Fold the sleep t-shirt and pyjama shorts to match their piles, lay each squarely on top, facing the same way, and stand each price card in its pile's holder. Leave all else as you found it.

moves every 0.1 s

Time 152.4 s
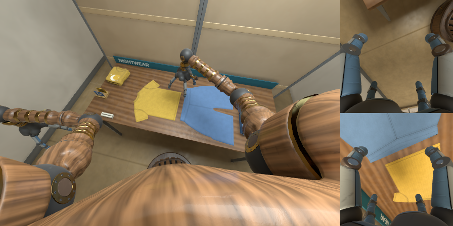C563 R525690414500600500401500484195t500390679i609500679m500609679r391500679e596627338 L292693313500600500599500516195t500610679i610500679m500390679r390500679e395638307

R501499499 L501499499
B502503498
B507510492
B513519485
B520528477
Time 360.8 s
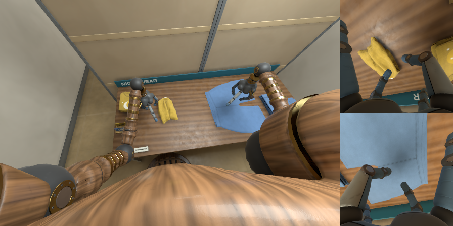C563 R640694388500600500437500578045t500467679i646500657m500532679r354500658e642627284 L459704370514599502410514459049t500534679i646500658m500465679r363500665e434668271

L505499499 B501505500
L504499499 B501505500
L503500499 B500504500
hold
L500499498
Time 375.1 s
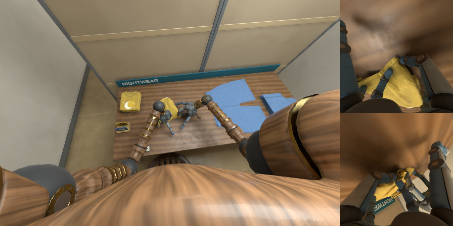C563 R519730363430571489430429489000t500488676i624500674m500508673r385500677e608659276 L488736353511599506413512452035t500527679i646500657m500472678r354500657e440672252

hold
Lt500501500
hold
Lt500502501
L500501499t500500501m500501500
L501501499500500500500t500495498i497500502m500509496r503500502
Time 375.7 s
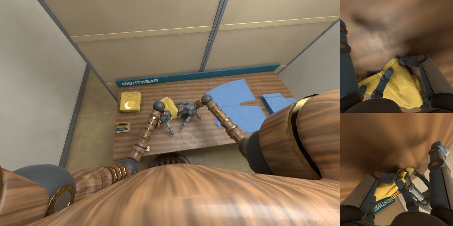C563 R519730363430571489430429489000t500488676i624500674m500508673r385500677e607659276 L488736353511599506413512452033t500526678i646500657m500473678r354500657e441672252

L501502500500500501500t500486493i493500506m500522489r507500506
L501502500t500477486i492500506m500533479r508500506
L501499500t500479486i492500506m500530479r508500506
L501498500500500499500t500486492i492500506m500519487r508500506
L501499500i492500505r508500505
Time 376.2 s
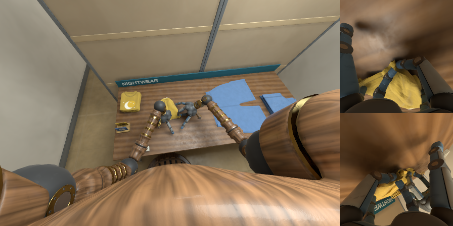C563 R519730363430571489430429489000t500488676i624500674m500508673r385500677e607659276 L488737353510599506413512452000t500512672i635500666m500492669r365500666e441672253

L501500500i492500505m500519487r508500505
L501499500t500482490i492500505m500522486r508500505
L501499500501500499500t500484491i493500504m500519489r508500505
L501499500t500485493i493500504m500517492r508500504
L501500500t500486493i493500504m500516492r508500504
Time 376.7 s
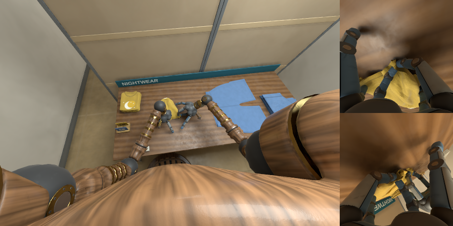C563 R519730363430571489430429489000t500488676i624500674m500508673r385500677e608659276 L489737354511599506413513452000t500512676i624500672m500493672r377500673e441672253

L501500500t500485492m500517490r507500504
L501499500501500499500i495500503
L501499500t500484490i495500503m500519487r505500503
L501500500500500499500t500479485m500526480
L501500500500500498500t500478484m500528478
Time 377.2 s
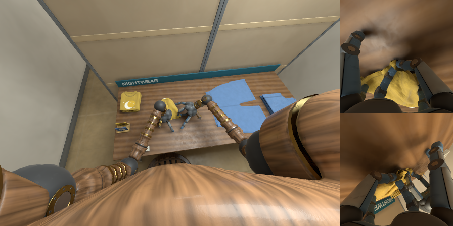C563 R519730363430571489430429489000t500488676i624500674m500508673r385500677e608659276 L491737354512599507414514452000t500511676i617500677m500492674r383500677e441672254

L501500500501500498500t500477484m500529477
Li499500500
L501499500501500499500
L501499500501500498500
hold
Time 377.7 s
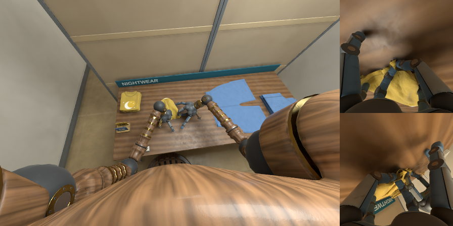C563 R519730363430571489430429489000t500488676i624500674m500508673r385500677e607659276 L491737355515598508414517452000t500511676i615500677m500492674r384500677e441672253

hold
hold
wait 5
R499496499 L499499499501501498500
R499492499500500499500 L498499499501503497500
R499490500 L498498499501503496500
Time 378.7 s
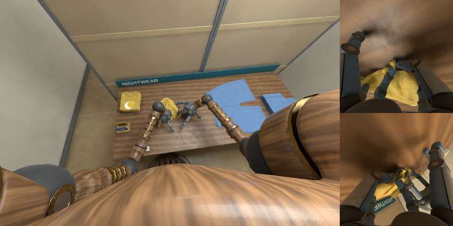C563 R519728363431571489430430489000t500488676i624500674m500508673r385500677e608658276 L491737355518598509413521454000t500511676i615500677m500492674r384500677e440672251

R499489501500500499500 L497497499501503495500
R499487502 L497495499501504494500
R498485503500500499500 L497493500501505493500
R498483506500500498500 L497491501502506492500
R497481508501500498500 L496488502502506491500
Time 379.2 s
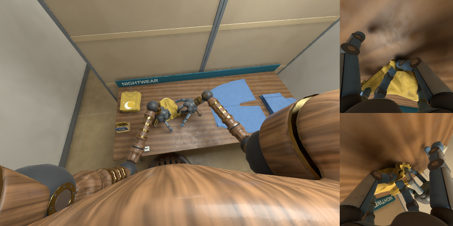C563 R519720366433573489428432489000t500488676i624500674m500508673r385500677e610657279 L490733355532594509413533463000t500511676i615500677m499492674r384500677e440673249

R496480510501500498500 L495485503502507489500
R495478512501500498500 L495482504502508488500
R495477514500500498500 L494478507503507489500
R496477516500500498500 L493473512505507489500
R495476516502500499500 L492467519505507489500
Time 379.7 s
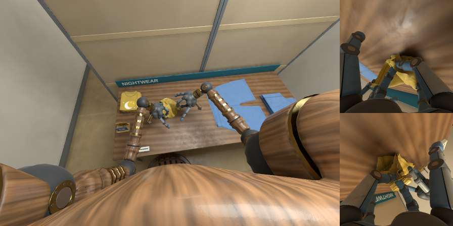C563 R517708374436576490425435488000t500488676i624500674m500508673r385500677e611653288 L488721360552585509418553478000t500511676i615500677m499492674r384500677e438672250

R495476514 L491462524505507489500
R497477514503500501500 L491462526506505490500
R497478513503500501500 L493464524505504492500t500478484
R497479511503500502500 L495468521505503495500
R498481511503500502500 L495472518505501498500
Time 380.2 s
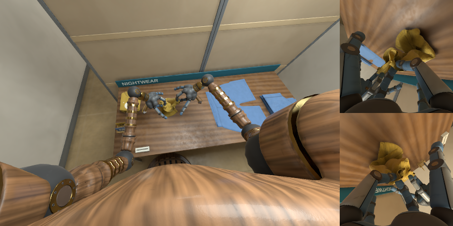C563 R516696382434575493426434485000t500488676i624500674m500508673r385500677e612650295 L485701374564576512425565490000t500511676i615500677m499492674r384500677e434670262

R498484510 L496476515504500499500
R498487508502500501500 L497478513503500499500
R498489506 L498482511503500499500
R498490505502500501500 L498485509
R498491504 L498488507502500499500
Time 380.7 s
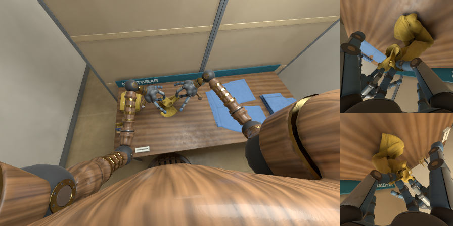C563 R515690386433574495427434483000t500488676i624500674m500508673r385500677e613648299 L484691381565575516425566493000t500511676i615500677m499492674r384500677e433668269

R499493503501501501500 L498489506
R499496501
hold
hold
hold
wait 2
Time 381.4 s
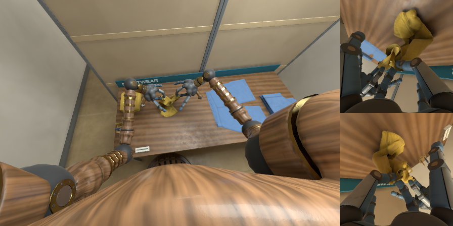C563 R515689387433574496428433483000t500488676i624500674m500508673r385500677e613648299 L484689382565574516426567494000t500511676i615500677m499492674r384500677e433668271

hold
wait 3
R499494500 L499494500501500500500
R500489501501500500500 L498489501
R501487501 L497486501501500500500
R501485502501500501500 L497485501
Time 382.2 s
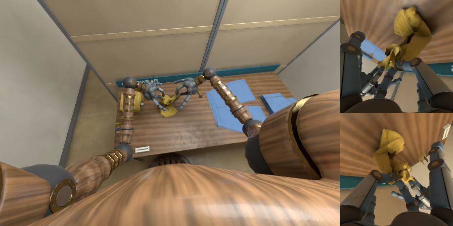C563 R515685388433574497428433482000t500488676i624500674m500508673r385500677e613647300 L483685383565574517426567495000t500511676i615500677m499492674r384500677e432667272

R501481502 L497482502502500499500
R501479502501499501500e506491509 L496479502
R501475501502499501500e507490509 L496475501502500500500
R502471501502500501500e507491508 L496471500502500500500
R501468500502500501500e506491508 L496468499502500499500
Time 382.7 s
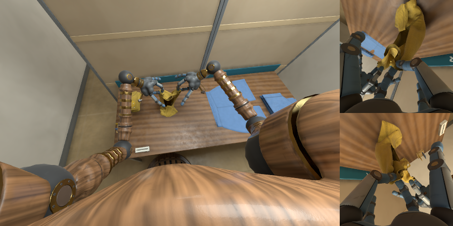C563 R516671390431573498429433480000t500488676i624500674m500508673r385500677e617643303 L482671384565573520426567497000t500511676i615500677m499492674r384500677e431666276

R500465499503500501500e506490508 L497465498502500499500
R500462497503500502500e507490506 L498463496503501499500
R500461494503500502500 L499462493504501499500
R501460492503500502500 L499460492504501498500
R502461489502499503500 L500460490503501498500
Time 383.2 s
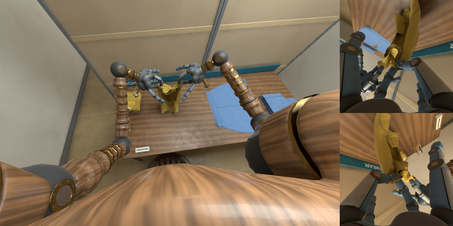C563 R517651388429571503431432476000t500488676i624500674m500508673r385500677e621638305 L482650382567570524427569502000t500511676i615500677m499492674r384500677e430664281

R502463489502499503500 L501463489503500499500
R501465489503499502500e509490504 L501466489503500499500
R501468489 L501468489502501499500
R500472488502500501500 L501471489502501500500
R500476489502500501500 L500476489502501500500
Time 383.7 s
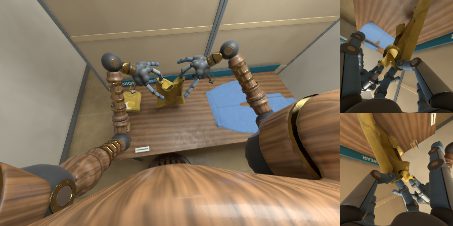C563 R518633382428569506432431473000t500488676i624500674m500508673r385500677e626634306 L482633377567569528427569505000t500511676i615500677m499492674r384500677e429661286

R500479490502500501500 L501479489502501500500
R500482491 L501483490
R500485491501499500500 L500486492501500500500
R500488493501499500500 L500488493
R499490494 L500490494501500500500
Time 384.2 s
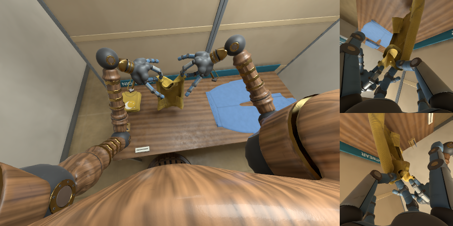C563 R519625378428569507433432471000t500488676i624500674m500508673r385500677e628631306 L483625373567569529427568506000t500511676i615500677m499492674r384500677e429660290

R499494496 L499494496
hold
R499499498
L499499499
hold
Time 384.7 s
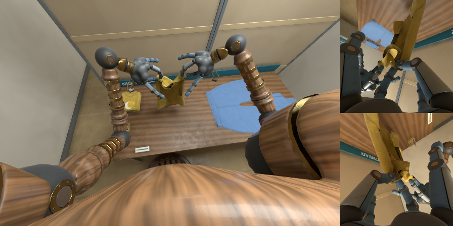C563 R519624378427568507433432471000t500488676i624500674m500508673r385500677e628631306 L483624372567569529427568507000t500511676i615500677m499492674r384500677e429660290

hold
hold
hold
hold
hold
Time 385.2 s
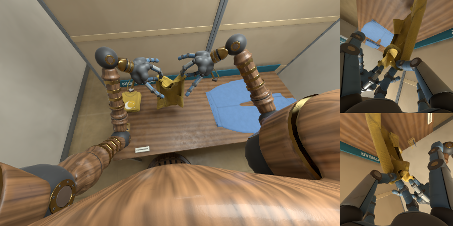C563 R519624378427568507433432471000t500488676i624500674m500508673r385500677e628631306 L483624372567569529427568507000t500511676i615500677m499492674r384500677e429659290

hold
hold
hold
hold
hold
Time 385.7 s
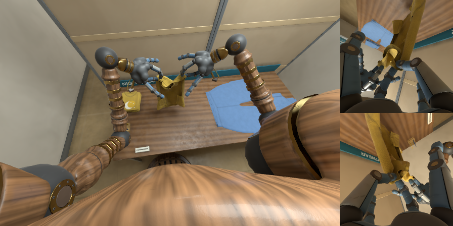C563 R519624378427568507433432471000t500488676i624500674m500508673r385500677e628631306 L483624372567569529427568507000t500511676i615500677m499492674r384500677e429659290

hold
hold
hold
hold
hold
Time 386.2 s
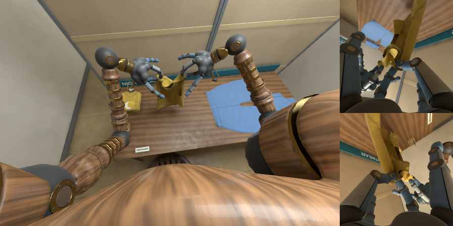C563 R519624378427568507433432471000t500488676i624500674m500508673r385500677e628631306 L483624372567569529427568507000t500511676i615500677m499492674r384500677e429659290

hold
hold
hold
hold
hold
hold
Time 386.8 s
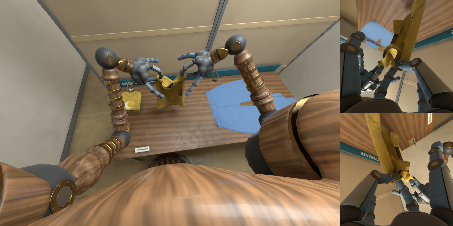C563 R519624378427568507433432471000t500488676i624500674m500508673r385500677e628631306 L483624372567569529427568507000t500511676i615500677m499492674r384500677e429659290

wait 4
R500499499 L498499498
R501499499 L497499498
R503499499 L496499498
R504499499e503498498 L495499498
R504499499e504497498 L493499497e494500499
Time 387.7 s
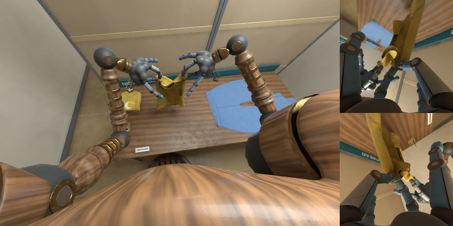C563 R521624378427568507433432471000t500488676i624500674m500508673r385500677e629631306 L482624372567569529427568507000t500511676i615500677m499492674r384500677e428660290

R505499500 L492499497e491500499
R504499500 L493499498e491500500
R504499499 L494499498e492499500
R503499499 L495500498e492499500
Le493499500
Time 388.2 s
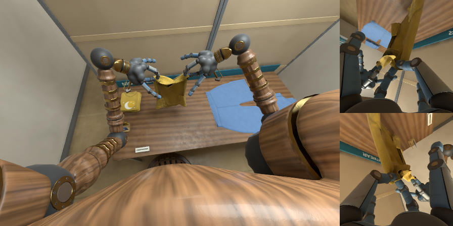C563 R523624379427568507433432471000t500488676i623500674m500508673r385500677e630630304 L479624372567569529427568507000t500511676i615500677m499492674r384500677e424659289

R500499498 L498499498
hold
hold
R499499499
hold
hold
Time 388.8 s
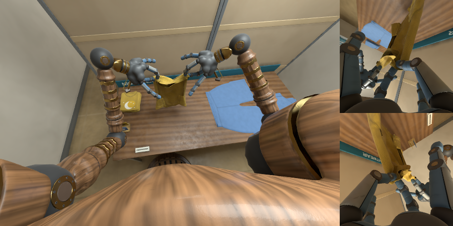C563 R524624379427568507433432471000t500488676i623500674m500508673r385500677e630630304 L479624372567569529427568507000t500511676i615500677m499492674r384500677e423659289

hold
B498500500
B491499500
B480497500
B469495501
B458494501
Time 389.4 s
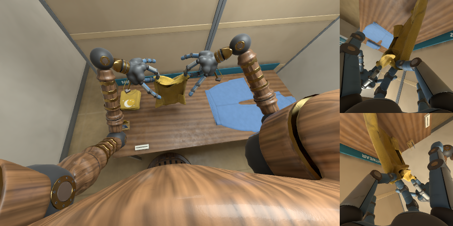C563 R524625377427569506433432471000t500488676i623500675m500508673r385500677e631630302 L479625370567569529427568506000t500511676i615500677m499492674r384500677e424659287

L501497494501500500500 B449493501
B443492500
B440491501
B438491501
B437491501
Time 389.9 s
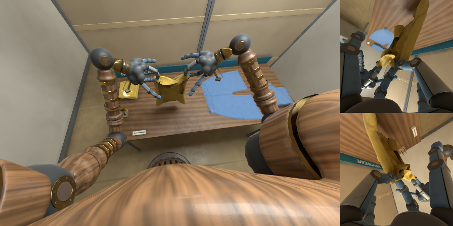C563 R524624378427568507433432471000t500488676i623500675m500508673r385500677e630630304 L479624371567568529427568507000t500511676i615500677m499492674r384500677e423659289

L498500500 B439492501
R499499498501500500500 B444492501
B451493500
B459494500
B468496501
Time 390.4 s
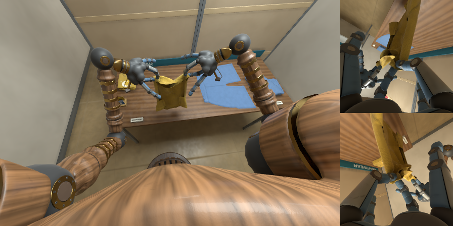C563 R523624380427568507433432470000t500488676i623500675m500508673r385500677e629631306 L478624372567568529427568507000t500511676i615500677m499492674r384500677e422659291

B479497501
B491499500
hold
hold
hold
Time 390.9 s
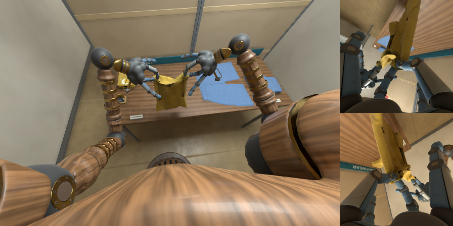C563 R523625379427568507433432471000t500488676i623500675m500508673r385500677e630630304 L478625372567568529427568507000t500511676i615500677m499492674r384500677e423659289

hold
hold
hold
hold
hold
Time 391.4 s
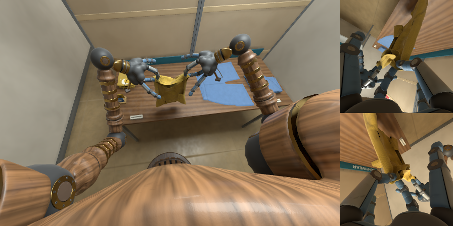C563 R524624379427568507433432470000t500488676i623500675m500508673r385500677e630631304 L479624372567568529427568507000t500511676i615500677m499492674r384500677e423660290

hold
hold
hold
hold
hold
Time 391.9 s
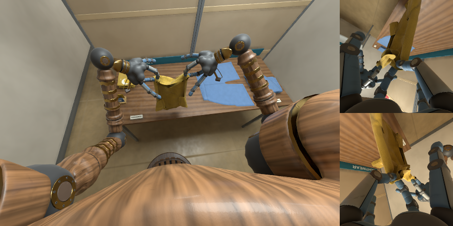C563 R524624378427568507433432471000t500488676i623500675m500508673r385500677e630630304 L479624371567568529427568507000t500511676i615500677m499492674r384500677e423659289

hold
hold
hold
hold
hold
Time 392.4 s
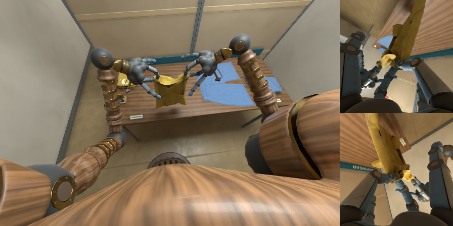C563 R524624379427568507433432471000t500488676i623500675m500508673r385500677e630630304 L479624371567568529427568507000t500511676i615500677m499492674r384500677e423659289

hold
hold
hold
hold
hold
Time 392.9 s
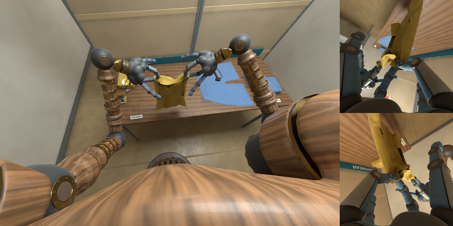C563 R524624379427568507433432471000t500488676i623500675m500508673r385500677e630630304 L479624371567568529427568507000t500511676i615500677m499492674r384500677e423659289

hold
hold
hold
hold
hold
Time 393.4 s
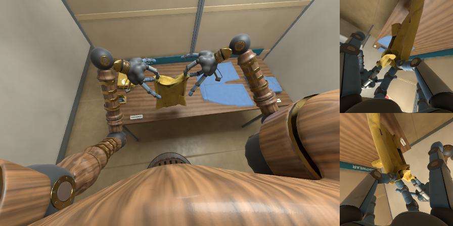C563 R524624379427568507433432471000t500488676i623500675m500508673r385500677e630630304 L479624371567568529427568507000t500511676i615500677m499492674r384500677e423659289

hold
hold
hold
hold
hold
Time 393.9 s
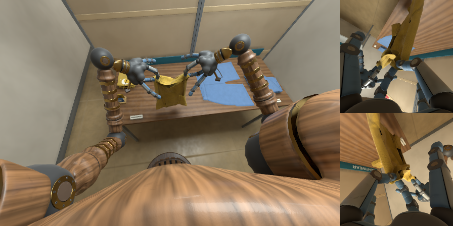C563 R524624379427568507433432471000t500488676i623500675m500508673r385500677e630630304 L479624371567568529427568507000t500511676i615500677m499492674r384500677e423659289

hold
hold
hold
R499503500 L499504500
R499508502 L498508502
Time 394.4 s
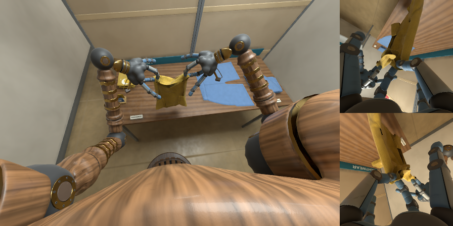C563 R524625379427568507433432471000t500488676i623500675m500508673r385500677e630631304 L479625372567568529427568507000t500511676i615500677m499492674r384500677e423660289

R499511504 L497510504
R499511505 L497511505
R499513507500501500500 L497513507
R498514509 L497514509
R498514511 L496515511
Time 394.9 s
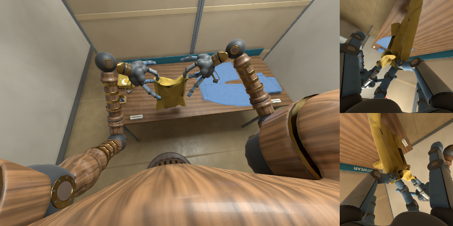C563 R523632383427568507433432471000t500488676i623500675m500508673r385500677e627634303 L478632376567568529427568507000t500511676i615500677m499492674r384500677e423661286

R498515514500501499500 L495515514500500500500
R498515519499501498500 L494515519499500501500
R497514524498500498500e496490520 L493514524498500501500
R496513529498501497500e495486525 L492514528497499501500
R496513532498501497500e492486527 L492513531497499502500
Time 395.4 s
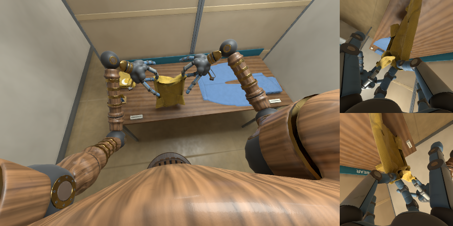C563 R523641396429571505431433474000t500488676i623500675m500508673r385500677e625631311 L475641388566570526426568505000t500511676i615500677m499492674r384500677e422659290

R495512534498501497500e490486529 L492512533497499502500
R495510535499501497500e488485530 L492510534498499502500
R494509535499501497500e487484529 L492509535499499503500
R494509535500501497500 L492509535499499503500
R494510533500502497500 L493510534499498503500
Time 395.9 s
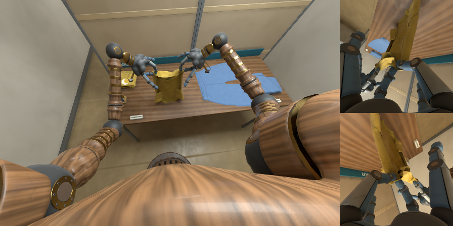C563 R520648415433574503427435476000t500488676i623500675m500508673r385500677e618623326 L471648408563574522424564501000t500511676i615500677m499492674r384500677e419650303

R494511531500502497500 L494511532
R495511529 L494511529500499502500
R495511526501501499500 L494511526
R495511523501501498500e485490518 L495511523501499501500
R496511520e486490516 L496511520501499501500
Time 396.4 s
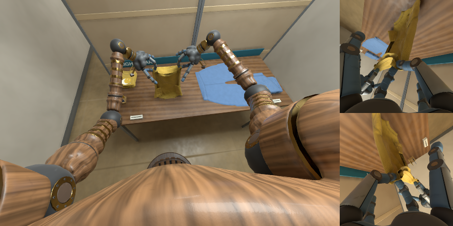C563 R518655432436577503425438478000t500488676i623500675m500508673r385500677e610617336 L468655424561576522422562499000t500511676i615500677m499492674r384500677e419642312

R496510517e486493513 L497509517
R497508514501501499500 L497508514501499501500
R497507511 L497508512
R497506509 L497506510500499501500
R497506508501500499500 L498505508
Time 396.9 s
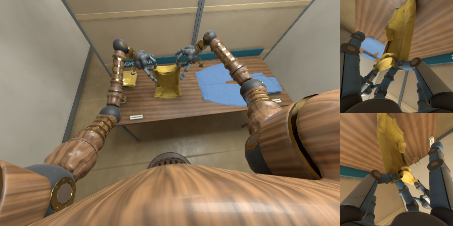C563 R517660440437577504424439478000t500488676i623500675m500508673r385500677e604615342 L467660433559577522421561499000t500511676i615500677m499492674r384500677e419637317

R498504507 L498504506
R498502503 L498502503
hold
hold
hold
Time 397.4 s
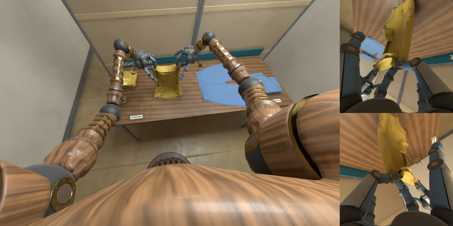C563 R516662442437578504424439477000t500488676i623500675m500508673r385500677e602614343 L467662435559577522421561499000t500511676i615500677m499492674r384500677e419636318

hold
hold
hold
hold
hold
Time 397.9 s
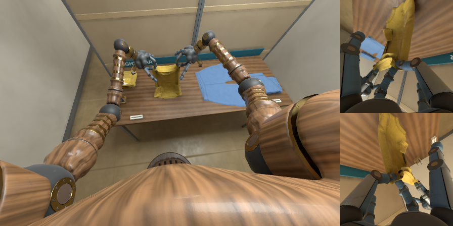C563 R516662442437578504424439478000t500488676i623500675m500508673r385500677e602614343 L467662435559577523421561499000t500511676i615500677m499492674r384500677e419636318

R500493495 L500494496501500500500
R500488493501500501500 L500489493
R501485491 L500485490501500499500
R500484489500500501500 L501484489
R501482487500500502500 L501482488501501499500
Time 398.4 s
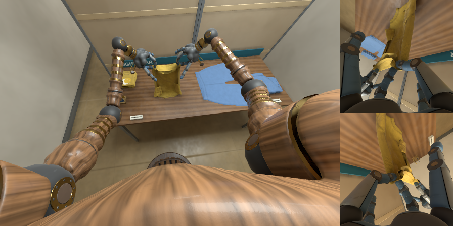C563 R517655439436577505425438477000t500488676i623500675m500508673r385500677e605615341 L468655431560577524421562499000t500511676i615500677m499492674r384500677e419638316

R501480485500499502500e509496497 L501479485501501498500
R502476482501499502500 L501477481501501498500
R503473479501499502500 L501474479501501498500
R503472474500499503500 L502472475502501497500
R503471471501499504500 L504472471502501497500
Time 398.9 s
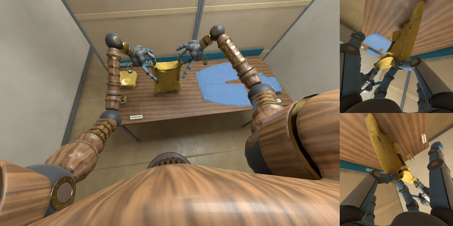C563 R519642427432574506428435476000t500488676i623500675m500508673r385500677e613616335 L469642420563573526424565502000t500511676i615500677m499492674r384500677e418642312

R504470468501499503500 L505471467502501497500
R504469464501499503500e516503485 L505469464502501497500
R504471461502499503500e517504482 L504471462502502497500
R505475460502498503500e515508480 L505475460502502498500
R505483460501498503500e511511479 L505483460502501498500
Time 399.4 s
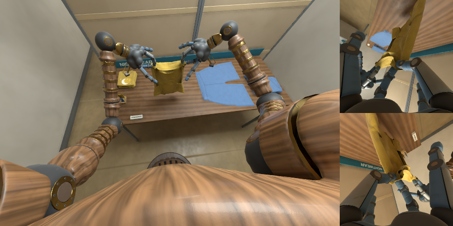C563 R522627408429570508431433472000t500488676i623500675m500508673r385500677e623620324 L472627400566570529426567506000t500511676i615500677m499492674r384500677e419648305

R505491461e509513478 L505491461501501498500
R504497464500499501500e507513479 L504497464
R503500467500499501500e506512480 L504500466
R503501470 L504501470
R503501474 L504501474500501500500
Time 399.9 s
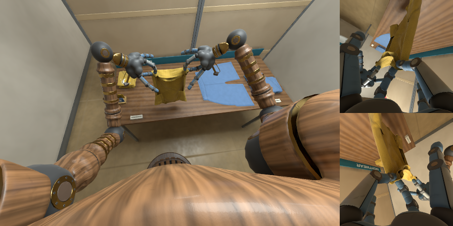C563 R524626390427568509433432471000t500488676i623500675m500508673r385500677e628628311 L475626383567568529427568507000t500511676i615500677m499492674r384500677e421656295

R502502478 L503501478
R502501481 L502502480
R501501483 L501502483
R501501486 L501501486
R500500491 L500500492
